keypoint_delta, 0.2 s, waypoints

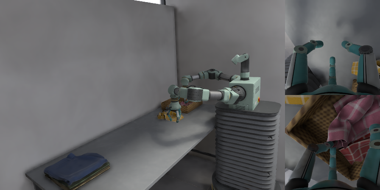R 402 623 2100, -2 100 1, 29 -1 96, 62, tips 0 -6 145, 86 50 138, -10 8 145. L 214 598 1554, 0 100 0, -95 0 31, 56, tips 0 36 147, 31 -18 146, -31 -18 147. Base. Camera 1492, -2 24 97, 100 8 0

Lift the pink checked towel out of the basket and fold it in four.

R493475501511500511497500485t500508496i500500500m511492494 L501501500i500500500m500500500 B500499500
